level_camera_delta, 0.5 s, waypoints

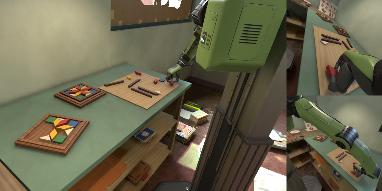R 259 541 1256, 0 100 -5, -96 -1 -29, 12, tips 18 27 107, 18 65 108, 6 43 69, -10 40 61. Base. Camera 572, 4 47 88, 100 -9 0

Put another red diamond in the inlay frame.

R464458507490494497488t501504498i501495498m500500496r500501497 B500500500
